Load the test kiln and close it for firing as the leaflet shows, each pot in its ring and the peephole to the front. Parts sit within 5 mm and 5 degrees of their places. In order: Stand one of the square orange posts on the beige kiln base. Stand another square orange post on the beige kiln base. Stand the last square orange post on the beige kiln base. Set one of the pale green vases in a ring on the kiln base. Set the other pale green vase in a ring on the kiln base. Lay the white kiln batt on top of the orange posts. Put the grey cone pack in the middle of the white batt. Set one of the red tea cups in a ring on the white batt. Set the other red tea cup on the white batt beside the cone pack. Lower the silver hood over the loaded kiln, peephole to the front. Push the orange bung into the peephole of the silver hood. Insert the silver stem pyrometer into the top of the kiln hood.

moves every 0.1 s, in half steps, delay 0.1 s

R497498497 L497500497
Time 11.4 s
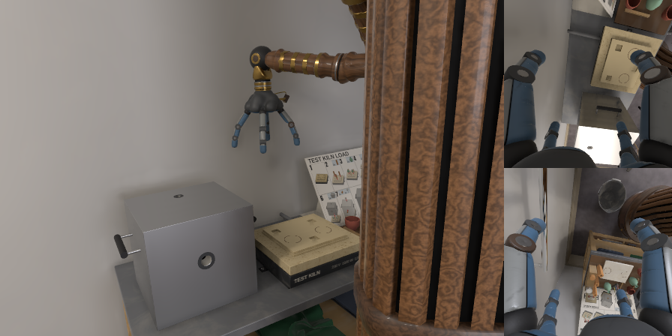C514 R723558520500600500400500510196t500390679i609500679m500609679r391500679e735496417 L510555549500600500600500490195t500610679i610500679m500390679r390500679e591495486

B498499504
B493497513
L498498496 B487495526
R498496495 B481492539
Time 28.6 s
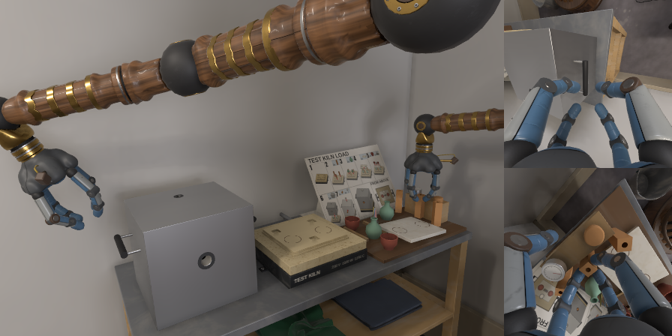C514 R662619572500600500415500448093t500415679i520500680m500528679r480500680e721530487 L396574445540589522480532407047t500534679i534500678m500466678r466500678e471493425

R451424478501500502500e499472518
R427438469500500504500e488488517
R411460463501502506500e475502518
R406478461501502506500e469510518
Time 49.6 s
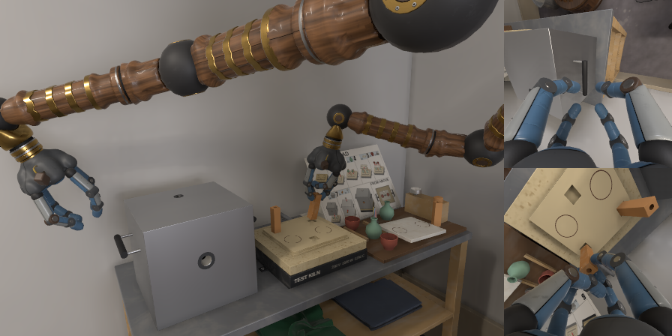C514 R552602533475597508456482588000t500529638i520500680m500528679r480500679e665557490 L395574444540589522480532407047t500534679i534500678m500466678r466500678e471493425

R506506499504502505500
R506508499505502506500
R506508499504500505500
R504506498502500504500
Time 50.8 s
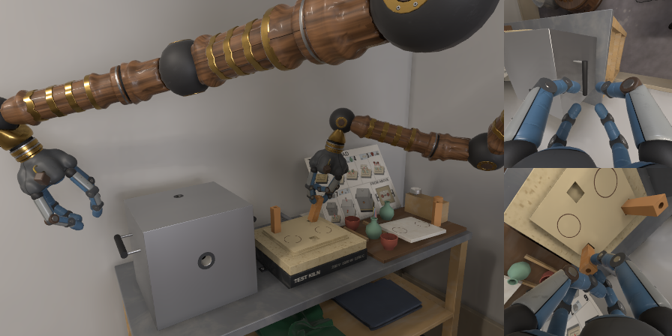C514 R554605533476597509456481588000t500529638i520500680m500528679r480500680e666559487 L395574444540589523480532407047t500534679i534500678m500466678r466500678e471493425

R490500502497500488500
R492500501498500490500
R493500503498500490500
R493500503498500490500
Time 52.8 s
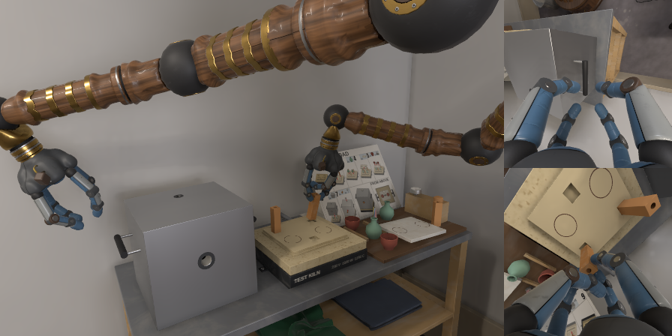C514 R552602533475596509456480588000t500528638i520500680m500528679r480500679e663556491 L396574444540589522480532407047t500534679i534500678m500466678r466500678e471493426

hold
hold
hold
hold
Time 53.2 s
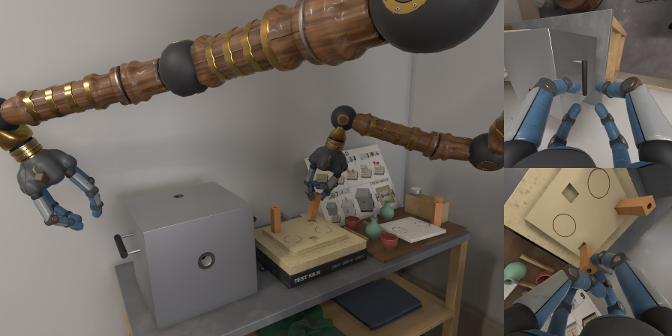C514 R552602533471595511457477587000t500529638i520500680m500528679r480500679e667559487 L395575444540589522481532407047t500534679i534500678m500466678r466500678e471493425

R503502497498498501500
R503506497
R504508498
R504508498
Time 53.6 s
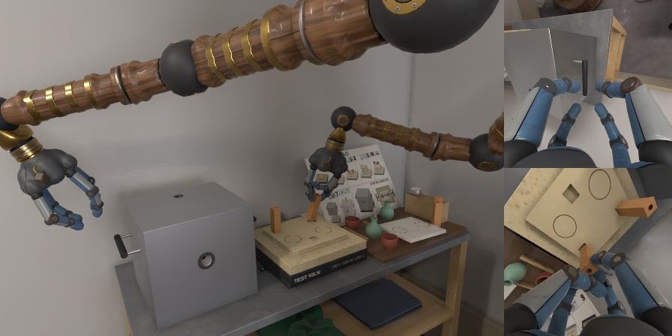C514 R552603533471595509457478587000t500528638i520500680m500528679r480500679e667560487 L395574444540589522480532407047t500534679i534500678m500466678r466500678e471493425

R504508498
R508504499
R512500497
R514498496
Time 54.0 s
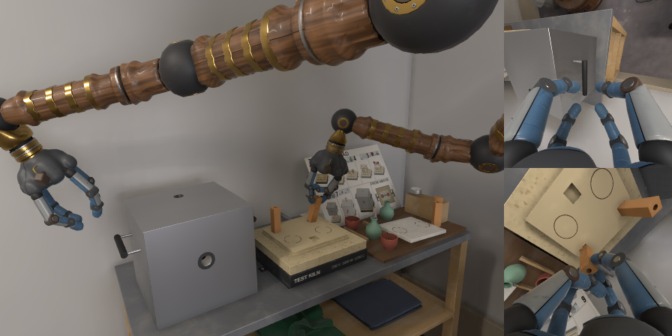C514 R553605533471595509457478587000t500529638i520500680m500528679r480500679e667560486 L395574444540589522480532407047t500534679i534500678m500466678r466500678e471493425

R512500497
R504500498498500496500
R494500501498500490500
R490500502496500486500
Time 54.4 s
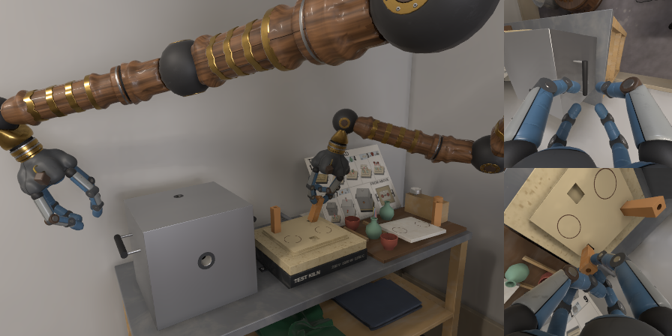C514 R554605533474596509456480588000t500528638i520500680m500528679r480500680e666559487 L395574444540589523480532407047t500534679i534500678m500466678r466500678e471493425

R491500504496500486500
R491500504497500488500
R492498501498500490500
R492500501498500490500
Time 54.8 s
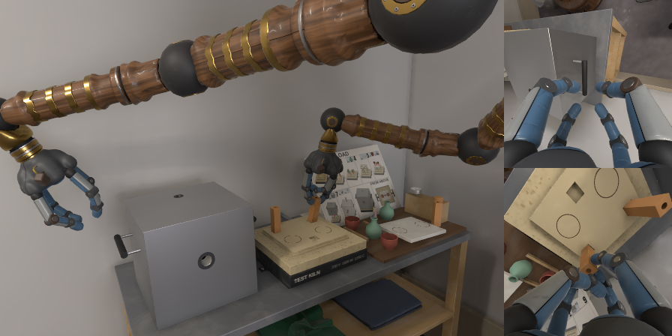C514 R551606533482598506454486588000t500528638i520500680m500528679r480500680e661556491 L395575444540589522480532407047t500534679i534500678m500466678r466500678e471493425

R490500502498500490500
R490500502495500489500
R491500504496500491500
R491500504498500490500
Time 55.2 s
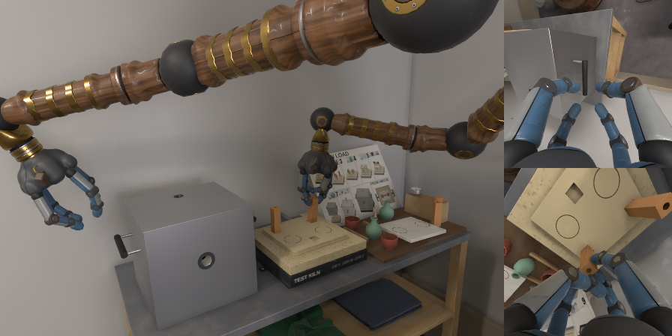C514 R549606534490599503453493588000t500529638i520500680m500528679r480500679e654551495 L395574444540589522480532407047t500534679i534500678m500466678r466500678e471493426

R494500501499500492500
R497502499e483484510
hold
R504502498500500500500
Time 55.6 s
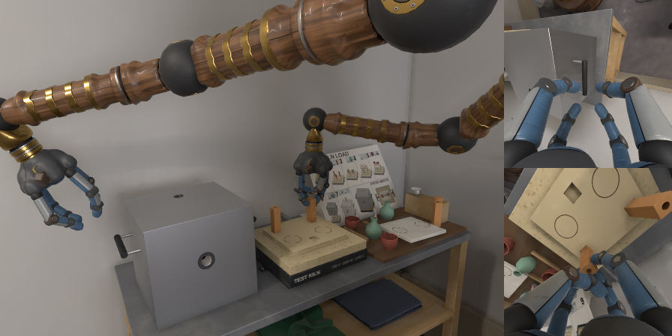C514 R548607535495600502453496588000t500528638i520500680m500528679r481500679e649548497 L395574444540589522480532407047t500534679i534500678m500466678r466500678e471492426

R504502498
hold
hold
Rt500500501i506500500r494500500
hold
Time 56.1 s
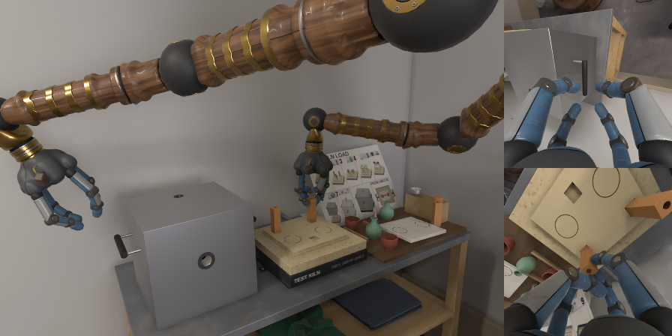C514 R548607535495600502453496588000t500529638i520500680m500528679r481501679e649548498 L395574444540589522480532407047t500534679i534500678m500466678r466500678e471493425

Rt500499502r494500500
Ri506500500r494500500
Rt500500498i506500500r495500500
Rt500500497i506500500
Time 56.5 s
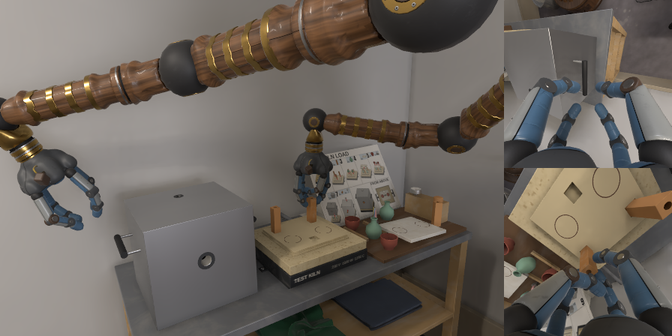C514 R548607535495600502453496588000t500528639i526500680m500528679r474501679e649548498 L395574444540589522480532407047t500534679i534500678m500466678r466500678e471492425

Ri504500499
hold
Rt500500501
hold
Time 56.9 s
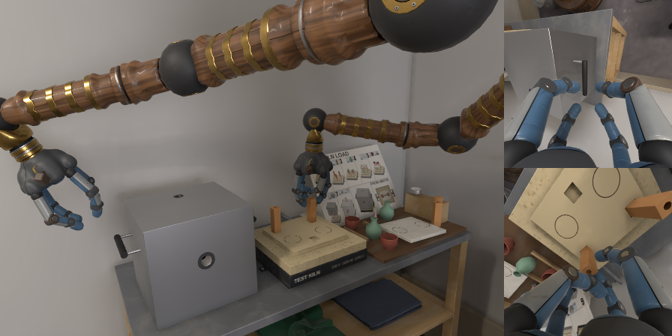C514 R548607535495600502453496588000t500528637i532500679m500528679r471501679e649548498 L395574444540589522480532407047t500534679i534500678m500466678r466500678e471492426

Rt500500502
Rt500500502
R502496499t500500502
R502484499
R504468498
R504448498
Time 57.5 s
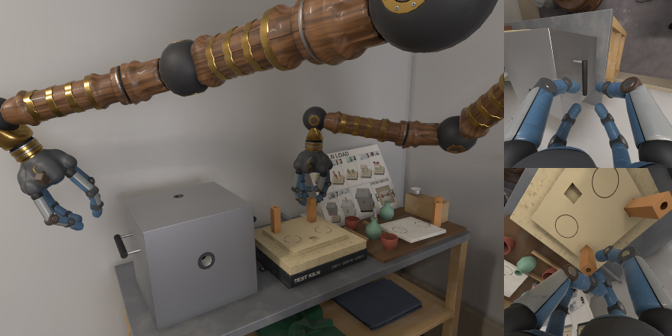C514 R548605535495600502453496588000t500528640i532500679m500528679r471501679e649547498 L395574444540589522480532407047t500534679i534500678m500466678r466500678e471492425

R504438500
R503444501t500500501
R504460498
R504480498
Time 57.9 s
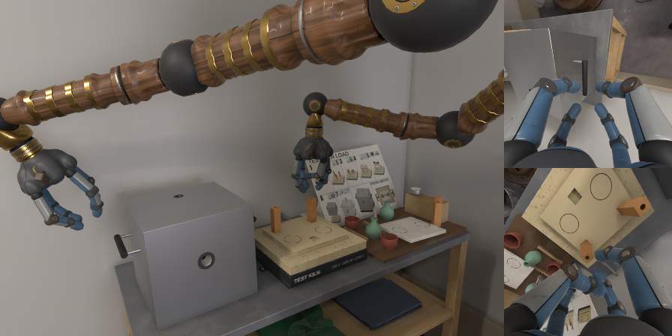C514 R548592535495600502453496588000t500528640i532500679m500528679r471501679e649543501 L395574444540589523480532407047t500534679i534500678m500466678r466500678e471492425

hold
R502498499
hold
Rt500492511m500494500r497499500
Rt500483522m500488495
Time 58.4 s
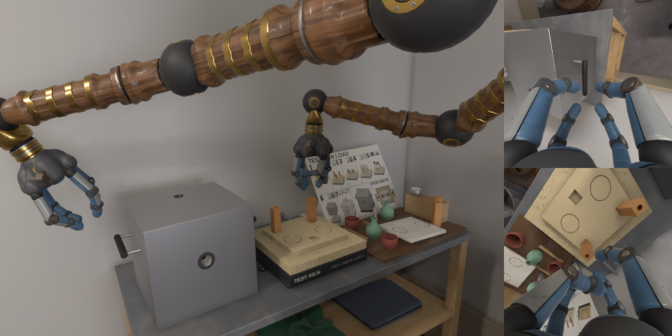C514 R548592535495600502453496588000t500528641i532500679m500528679r471501679e649543501 L395574444540589522480532407047t500534679i534500678m500466678r466500678e471492425

Rt500485517m500487494
Rt500486512m500488494r499500500
Rt500487509m500488493
Rt500486509m500488493
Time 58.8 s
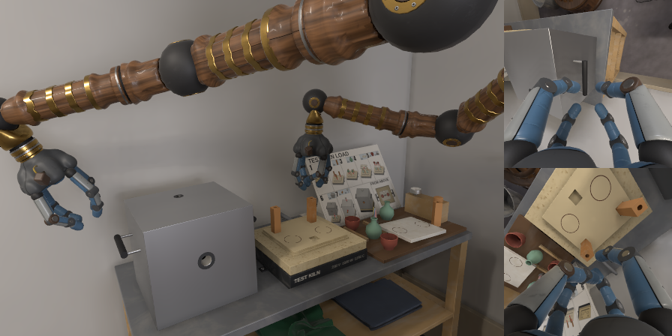C514 R548592535495600502453496588000t500513658i532500679m500519677r468500679e649543501 L395574444540589522480532407047t500534679i534500678m500466678r466500678e471492426

Rt500488507m500488493
Rt500491504m500488493
Rt500491504m500488493
Rt500491504m500488493
